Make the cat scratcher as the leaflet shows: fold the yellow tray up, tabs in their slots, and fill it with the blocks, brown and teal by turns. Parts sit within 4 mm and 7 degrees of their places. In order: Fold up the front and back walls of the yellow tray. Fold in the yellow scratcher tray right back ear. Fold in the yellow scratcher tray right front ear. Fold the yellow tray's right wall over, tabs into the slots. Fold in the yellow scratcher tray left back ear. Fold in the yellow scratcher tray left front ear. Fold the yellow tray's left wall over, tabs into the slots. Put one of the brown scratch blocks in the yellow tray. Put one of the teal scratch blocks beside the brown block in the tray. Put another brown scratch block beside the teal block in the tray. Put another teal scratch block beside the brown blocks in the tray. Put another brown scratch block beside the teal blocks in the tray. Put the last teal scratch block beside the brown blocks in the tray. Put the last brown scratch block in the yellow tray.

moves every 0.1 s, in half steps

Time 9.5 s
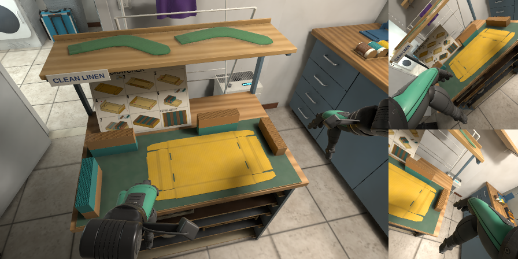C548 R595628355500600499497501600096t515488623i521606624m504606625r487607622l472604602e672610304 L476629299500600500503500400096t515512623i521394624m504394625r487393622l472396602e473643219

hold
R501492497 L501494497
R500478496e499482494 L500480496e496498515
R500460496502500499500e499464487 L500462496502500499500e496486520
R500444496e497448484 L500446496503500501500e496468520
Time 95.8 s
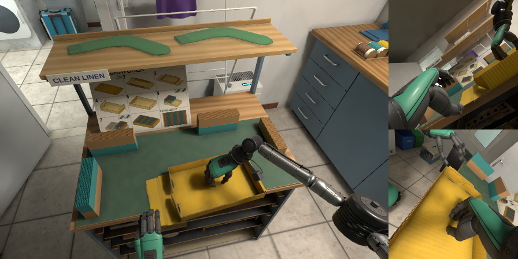C548 R524690352502600501402502480020t515529624i521564625m504564626r488565621l473567609e604638301 L473685312490552585506585448060t515491624i521415625m504415625r488415622l473416611e422631215

L496536502
L497510503504500500500
hold
hold
L499502503
hold
Rm500501500
L497502503
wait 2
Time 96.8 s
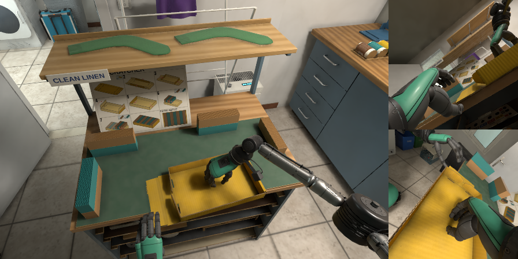C548 R524690352502600501402502480020t515529624i521564625m504565625r488565621l473567609e604638301 L472687312490549587505587452060t515491624i521415625m504415625r488415622l473416611e424635217

hold
L492508526501500502500
L484512547503502501500
L482508552
Ri501515503 L485496540
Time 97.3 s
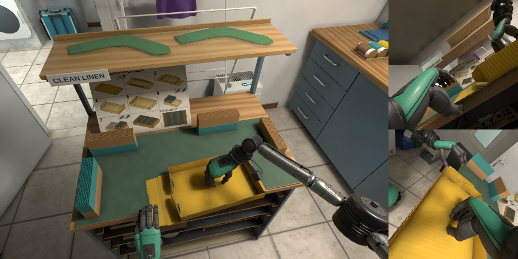C548 R524690352502600501402502480020t515529624i521564625m504565625r488565621l473567609e604638301 L470688319491548587504588453060t515491624i521415625m504415625r488415622l473416611e424637220

L493474523
L496456511
L506444508495500498500t500499500
L516442515488500499500
L528444522484500499500t499497500
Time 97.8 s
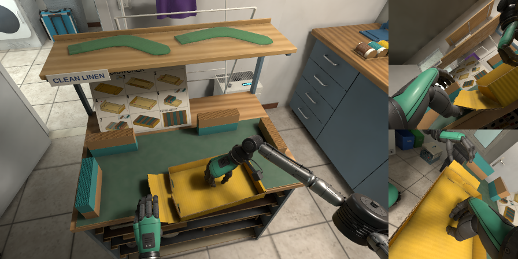C548 R524690352502600501402502480020t515529624i521564626m504565625r488565621l473567609e604638301 L472677322491552585505586448063t515493624i521415625m504415625r488415622l473416611e423632218

L536450525481498498500
L545458530476492496500t500496500e503492534
L548468533471486494500t501495501
L548480533471482494500
Ri500515502 L545496530471480494500
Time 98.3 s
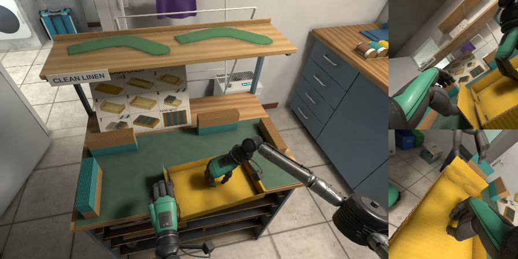C548 R524690352502600501402502480020t515529624i521564626m504565625r488565621l473567609e604638301 L483668329486569571513573432059t514490625i521415625m504415625r488415622l473416611e424631227

L540504530463482491500t502497500
L533512529452486487500t502498500
Ri500516502 L528518527447494485500t503499500e521488559
L523524522444502484500t504500500e516480548
L520530519444508484500t507502500e511480537
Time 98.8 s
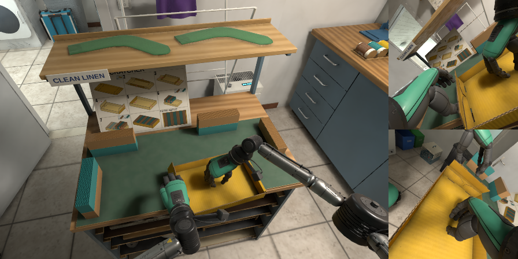C548 R523690352502600501402502480020t515529624i521563625m504565625r488565621l473567609e604638301 L490672333489593536523537410054t507484624i521415625m504415625r488415622l473416611e430631243

L517536518446512483500t511505501
L514544516447514485500t514507501i500501500
Ri501517502 L510546511448520487500t515509501
L496534506457538493500t515511501
R500518500 L482516504469556499500t511510500
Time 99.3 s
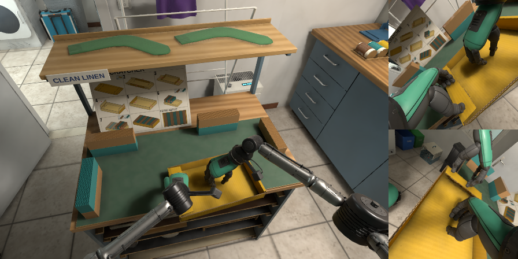C548 R524690352502600501402502480021t515529624i521565625m504565625r488565621l473567609e604638301 L492678334498600496501497400061t522492624i521415625m504416625r488415622l473416611e433628250

R499502498500502496500m500499500 L472506506480566500500t500504500
R494488496 L470506507484568499500t493499500
R475488494499506498500 L471506509488570499500t492497500e497488497
R457492493500508500500i500496500 L471508509495570498500
R431498488501512502500i500487499 L476510511498570496500m500496501
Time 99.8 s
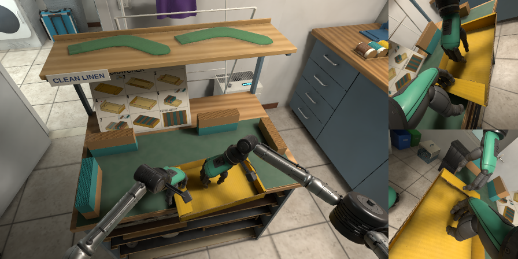C548 R518688351503600501401503484026t515529624i522576627m504564625r488565621l473567609e602637301 L486678336493599490444488418060t515492624i521415625m504418625r488415622l473416611e432625249

R416502486500512504500i499486498 L479512512500570496500i500502500
R437502487499510503500 L479514512504570494500m500496501
R474502497 L479516512508566488500
Ri500499500 L483522510511564477500m499495501
L485526509513558470500
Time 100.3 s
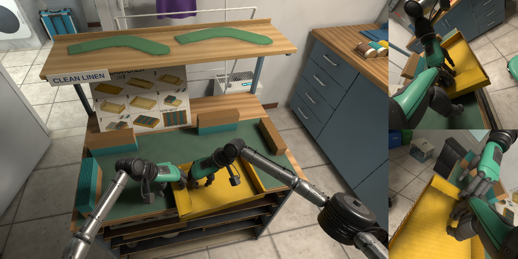C548 R508688349502600500401502490020t515529624i521565625m504564625r488565621l473567609e594637300 L483679340503600501407503462059t515491624i521416625m504417625r488415622l473416611e436629253

L489522505510536478500i500499500m500494501
L493516503504514489500
Lm500496501
L497510497
Lm500499501
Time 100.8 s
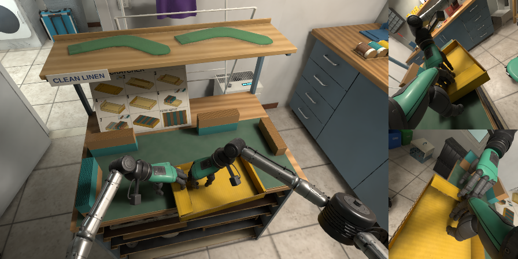C548 R508688349502600500401502490020t515529624i521565625m504564625r488565621l473567609e594637300 L482680341511599504404512473062t515491624i521416625m504413625r488415622l473415611e438632255

hold
Lm500500501
R501500497 Lm500500501
Lm500501501
hold
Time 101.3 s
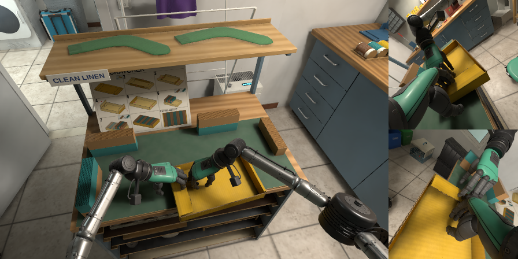C548 R508688348502600500401502490020t515529624i521565625m504564625r488565621l473567609e595637300 L482680341511599504404512473061t515491624i521416625m504414626r488415622l473415610e438632254

Lm500501500l500497499
Lm500501500
Lm500502499
R500506500 L498510496t500494500i500505500m500506499r500505500l499499499
R502514499e503500501 L503508497499498498500l499499499
R501520497 L505512497498498496500t500495500i500505500r500505500l499499499
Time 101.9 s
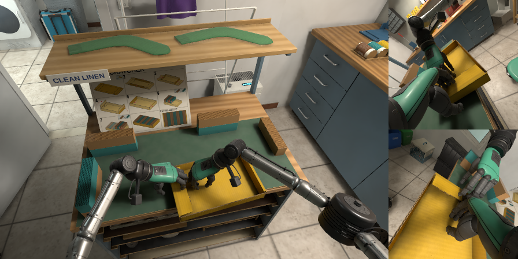C548 R508690348502600500401502490020t515529624i521564625m504564625r488565621l473567609e595638300 L483680341512599504404513473053t515487624i521419625m503418625r488419622l473417611e438633254

R502520499 L506516499t500496500i500505500m501505500r500505500l499497498
R502522499 L505522502t500496500i500505500m500504500r500505500l499497498
R503522501t500501500 L503530501t500496500i500505500m500504500r500505500l499495498
L501534502497500503500t500496500i500505500m500504500r500505500l499492498
Rt501501500 L501536502497500508500t500496500i500505500m500504501r499505500e503500507
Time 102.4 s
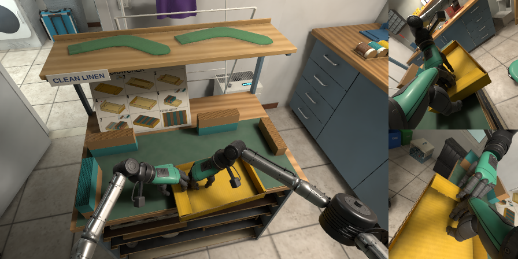C548 R508690348501600500401501490020t515528624i521563625m504564625r488565621l473567609e594637300 L485683341514599504405515473042t515482624i521426625m504424625r488426622l473417611e439634255

Rm500501500 L501536502494498511500t500496500i500499500m500499501r499505500
Rt501502500i501502501 L499536503494498516500t500496500r500505500
L498532501492498517500t500496500r500505500
L496530502491498515500r500501500
R501522497501498497500 L496528502492498512500t500497500
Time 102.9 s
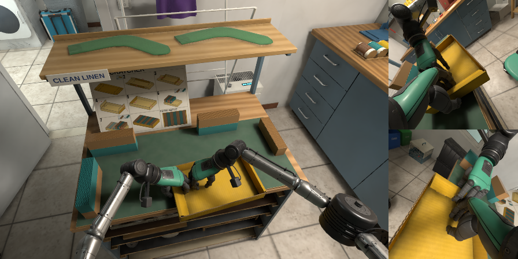C548 R508690349501600500400501491019t515530624i522564625m504563625r488565621l473567609e594638300 L486688341505600502404505473035t515476624i521425625m504425625r487431622l472410609e441633257

L495526503493498510500t500497500r500499500
Rm501502500 L496522502495498509500t499497500
Rm501503501 Lt499497500
Ri499501500 Lt500497500
Lt500497500
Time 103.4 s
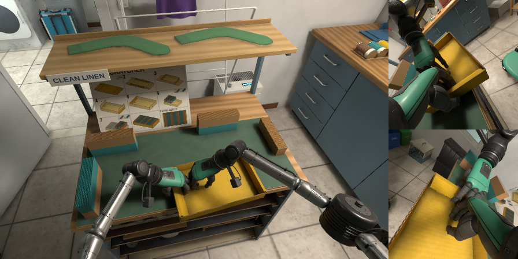C548 R508690348500600500400501491019t515530624i521564625m504564625r488565621l473567609e595638300 L486689341502600502404502474031t515472624i521425625m504425625r487429622l472410609e441633257

L496518502494498505500t500501500m499500500
Lt501495498i500504499m500502499
hold
R499524498m501503500 L496516502t501494499i500503500r500501500
R501528497 L493510499m499501500r500502500
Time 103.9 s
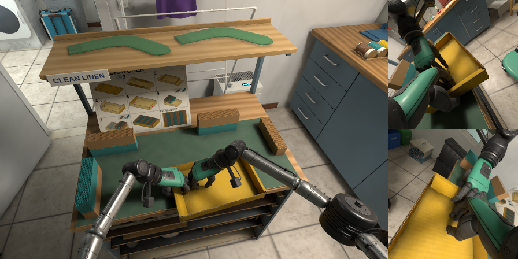C548 R508690348501600500400501491020t515530624i521564625m504564625r488565621l473567609e595638300 L486689341502600502404502474028t515470624i521427625m505427625r487429622l472410609e441633257

R501534497t500500501 L489506496t500494499i500503500m499501500
R504536498t501500500 L485506496t501493498i500504499m499502499
Rt501500500 L480504496t501493498i500505499m500504499r501503499
R506536499i500500501m501500500 L477504498r501504499
R509536500t501501500i500501501m500501500 L477502498t501497499
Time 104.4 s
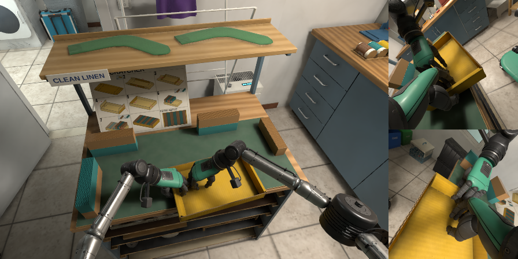C548 R508690348501600501401501490021t515529624i521564625m504566625r488565621l473567609e595638300 L484689340501600500404501474022t515464622i521427625m504427625r487429622l472410609e440633257

R512536501t501506499i500499500m500499500 L478502499t500498500m500503500r500502499
R514536502t501510498i500497499m499498499 L478504499t500499500
R514536502 L477504498m500504499r500503499
R512536503t501507498 L477504498r500502499
Rm500499500 L478504499r500502499
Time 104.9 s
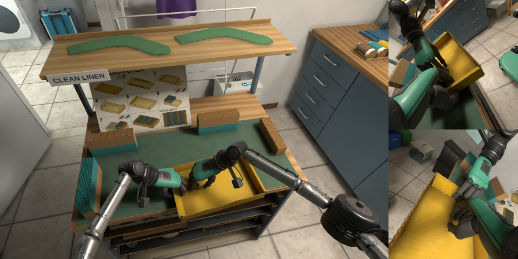C548 R508690348499600500401499490012t516538622i521566625m504565624r488565621l473567609e596639300 L483688340501600500404501474024t516462622i521423625m504423626r487425622l472410609e439633256

Rt499491502i500498501m500500501 L480502500r500502499
L482500499
Ri501497501 L482498499r501502500
Rt500493502 L482498499
Rt500493502 L483498501
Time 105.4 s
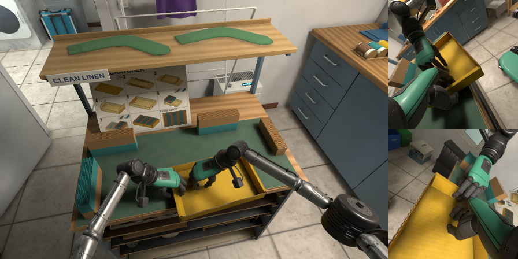C548 R508690348498600500401498490017t515533623i521566625m504565625r488565621l473567609e596639300 L482687339500600500404500474025t516462622i521422625m504422626r487423622l472410609e439632256

Rt499493502i500496501 L485496500
Rt499492502i500496500 L486496502r500502499
Rt499492501 L486498502r500502499
Rt499492501
R507536501 L493512503
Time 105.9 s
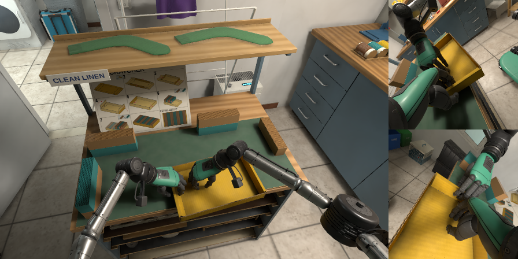C548 R508690348499600500401499490019t515531624i521565626m504565625r488565621l473567609e596638300 L481685339500600500404500474023t516462622i521423625m504423626r488424621l472410609e439632256

R504534498 L501524506
R501526497t499493501 L503528505
R502518499 L500526504
R504516498t500495501
Rt500496501 L494514501
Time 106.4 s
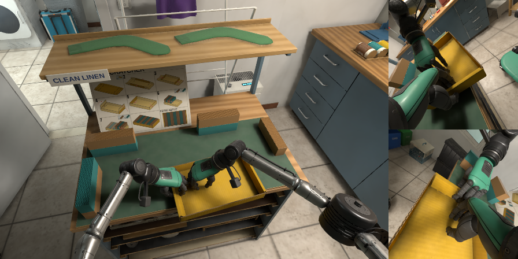C548 R507690348501600501401501490022t515527624i521562625m504565625r488565621l473567609e595638300 L484688340501600500404501473019t516462622i521428625m504428625r488425621l472410609e440633257

Rt500497501
Rt501498501i501500500
Rt501499501i500501500 Lt500498499i500504500m500503500r500501500
Rt502500501i500501500 L499510498t501496499i500505500
Rt502500500i500501500 L514508496t501495498
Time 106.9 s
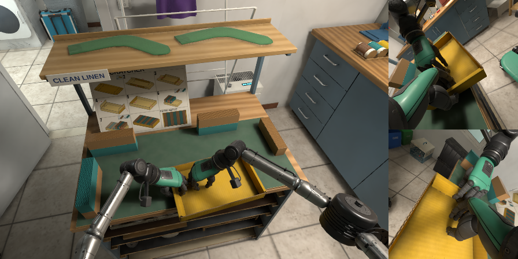C548 R508690348501600501401502490022t514527625i521563625m504565625r488565621l473567609e595638300 L484688340501600500404501473018t516462622i521429625m504429625r488426621l472410609e440633257

Ri500501500 L518510496t501493498i500505499m500503499r500501500
Rt502500500 L514514498t502493498i500503500m500502500
R503516501t502501500i500502500 L510518498t503495499i500499500m500499500
Rt503502500i500503500 L508522498t503496499
Rt503503500i500503501 L506522499t503498500i500498501
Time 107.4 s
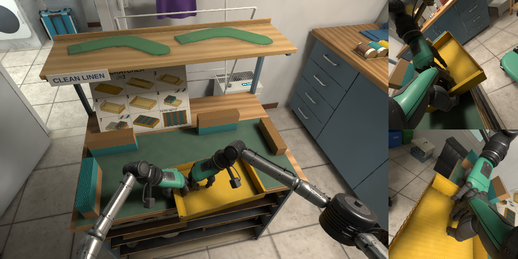C548 R508690348502600501401502490021t514528625i521564625m504562625r488565621l473567609e595638300 L486689340500600500404500472023t515468624i521430625m504429625r488428621l472410609e440634257

hold
Rt503502500 Lt502495499i500501500
Rm500503501 Lt501495499
Rm500504501 Lt501496499i500499500m500500501
Rt504503500 Lt502492498i500501500
R499522498i499502501m500505501 Lt503481494i500505499m500502500
R501528497 L502514499t504470488i500511497m500505498r500500501l500501500
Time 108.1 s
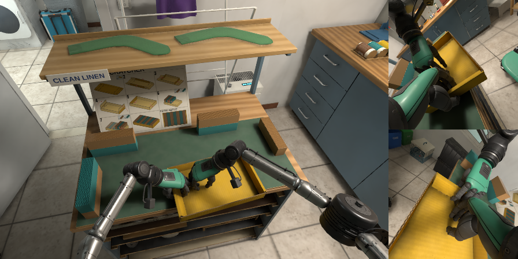C548 R508690348501600501401501490021t514528625i521564625m504563625r488565621l473567609e595638300 L486690340501600501404501472023t515468624i521430625m504429625r488428621l472410609e440634257

Rt504503499 Lt504470487
Rt505504499m500504500 L504514500t504471487r500501500l500501500
Lt505472487i499510498r500503499l500502501
Lt505471486i499511497m500504499r500503499
Rt504504499i500504501 Lt505470486i499512497
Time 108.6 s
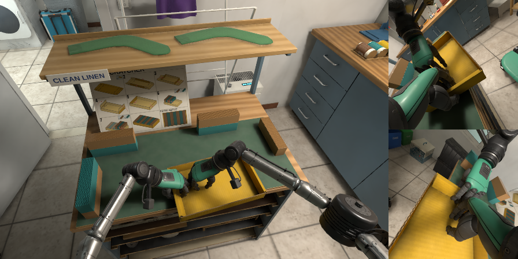C548 R508690348501600501401501490020t516529624i520562625m504566625r488565621l473567609e595638300 L485690340501600500404501472019t515465623i520432624m504431624r488431621l472413610e440634256

Ri501505501m500502500 Lt505469485m500505499l500499500
Rm500501501
R502530499 L503512501t506468484i500513497
R501536497t502504500i501506502 L496510500
R501538497 L490508498
Rt501504500m500500501 L488506497
R505538497i501507502 L487506495
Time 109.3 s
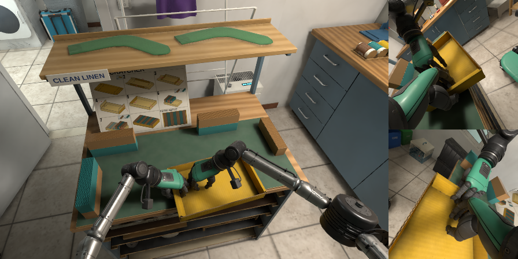C548 R508690348501600501401501490020t517529624i521563625m504566625r488565621l473567609e595638300 L485690339501600500404501473018t515463623i520430625m504429625r488430621l472412610e440634256

R508538498 L485504496i500517495m501509498e491490495
R511538499t500503500 L482504495
R513538500m499499500 L480504494t505473486i500519495m501511497
R514540502t499502500i500507502m499498500 L478504495
R515540504 L477502498
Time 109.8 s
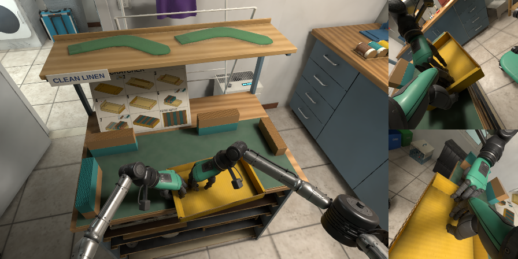C548 R508690347499600500401499489018t517534624i522567626m504565626r488565621l473567609e596639300 L483689338501600500404501473016t516459622i521428625m504428625r488429621l472412610e439633255

R515540504t498498500i500503501 L479502498
Rt498497501i499501501 Lt504477487i499521494m500512496r500504499
Rt498497501i499499501m501500500 L487498501
Rt498496501i499497501 L487496501
R511540504t498495501i499496500 L487492501
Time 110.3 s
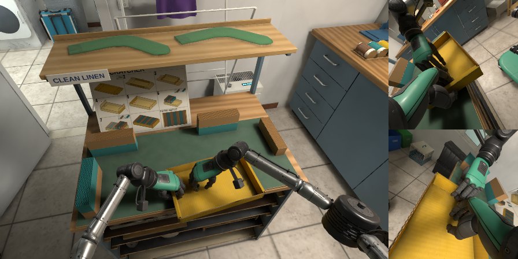C548 R508690347498600500401498489019t516533624i522569627m504564626r488565621l473567609e597639300 L481690338500600500404500473008t516454620i521431625m504431625r488431621l472412610e438633255

L490490502t503481490i500519494m500511497r500504500
Rt499495500i499496499 L495486504i500518494r500503500
Ri499495499 L495484504t503484492r500504499
Rt498494501i499494499 L493484503t503483491i499519494m501510497r500504499
Ri499494499 L493482503
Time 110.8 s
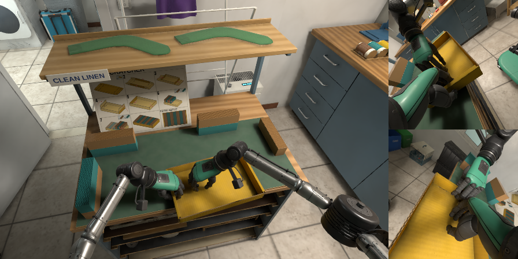C548 R508690347498600500401498489020t515531624i521568626m504564626r488565621l473567609e597639300 L481689338500600499404499473004t517452620i521433625m504433625r487433621l472412610e438632255

R512540503i499494499 L498488505t502481489i499517494
R505540502t498494501i499493499 L506500508i499518494
R503534501i499492499 L511508510t502480489m500510496
R501524502i499493499 L513510509
R503518503 L511512510t503478488i500515495m500507497
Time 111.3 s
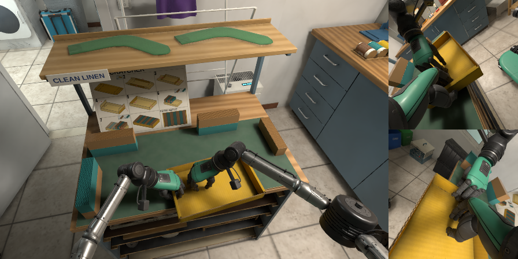C548 R507690347501600501401501490023t514525625i520562625m504564625r488565621l473567609e595639300 L482689338500600500404500473003t516454620i520436625m504435625r487435621l472412610e439633255

hold
Rt501502500i501500500
Rt501504500i501501500m499501500
Rt502505500i501502500
Rt502505500i501503500 L505510502t502483492i499511497m500505498
R502518499t503506499i500503500 L508506503t501494497i500504499m500502499r500501500l500499500
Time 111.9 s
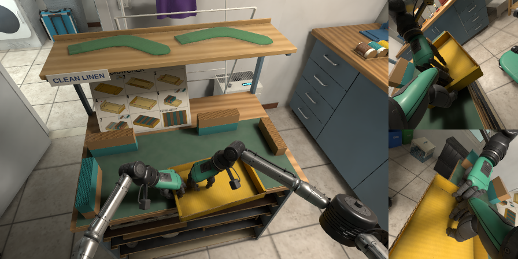C548 R508690347502600501401503490023t513525625i521562625m504565625r488565621l473567609e595638300 L483689339500600500404500473004t516455621i521436625m504435625r487435621l472412610e439633256

R499518498t503506499i500503500 L511502504498498501500t500501500i500499500m500499500r500499500
Rt503507499i500502501 L511496504
Rt504508499i500502501 L508490503r500499500l500501500
Rt504509499i500502501m501500500 L503472503499498498500i500501500m500501500r500501500l500503501
Rt504509499i500503501 L501452502501498497500t501493497i500502500m500502500r500503500
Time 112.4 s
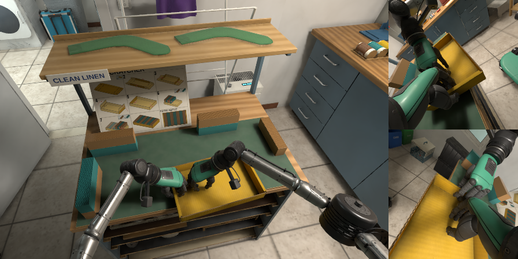C548 R508690347502600501401502490020t514528625i521562625m504564625r488565621l473567609e595638300 L484685339500600499404500472011t516462623i521436625m504435625r488435621l472413610e439632256

L496442500502500495500t501491497i500502500l500502500
Ri500504501 L493448499t501490496l500504500
Rt503505499 L486468498501500497500t500494498i500501500l500505500
Ri500504501 L480490496t499508502i500499500r500499500l500501499
Rt503504499 L483514497t499514504l500501499
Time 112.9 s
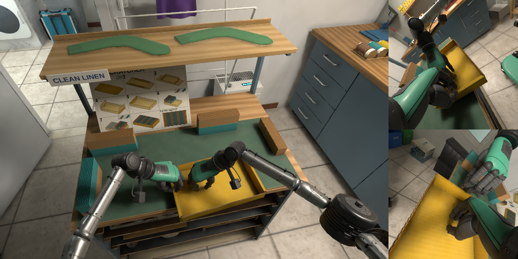C548 R508690347502600501401502490017t516532624i521563625m504564625r488565621l473567609e595638300 L482676338503600501404503472006t516458621i521437625m504436625r487436621l472419610e436629254

R499518498i500505502 L491528500t499514503m500499500r500499501l500502499e500502500
Rt502502499 L498536501t499509502l500504500
L499534503l500504500
R502518499t499498500i501508502 L496534500l500504500
R502516499t498496501 L493538499t500501501i500498501m500497503l500505500
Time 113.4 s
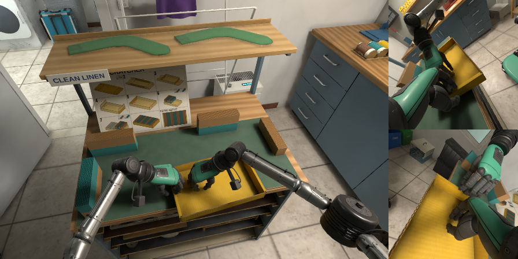C548 R508690347501600501401501490015t517533623i520562625m504564625r488565621l473567609e595639300 L482680338504600502404505472016t515469624i521438624m504439622r487436622l472424609e436630254

R501508502t498496501i501508502 L491538500l500505500
R500498504i501508502 L491532500i500497502l500505500
R500490509499498498500 L490512498i500496502m499494506l500504500
R501482511i501505501 L490490498m499493507l500504500
R499486507i500498499 L493474499i500501500m499492507l500504500
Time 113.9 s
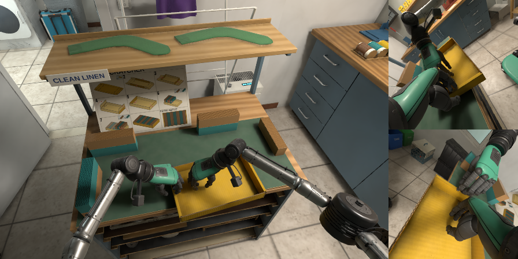C548 R508687348502600500401502489023t516530624i522570627m504564625r488565621l473567609e595638301 L481679338503600501404504472020t515470625i521434626m504435626r487436622l472431609e436630253

Ri500495498 L498468501i500502499
R502498499i499495498 L502474499m500500499
Lt500501500m501503498
Ri500499500 Lm501503498
Lm500502499
Lm500501499
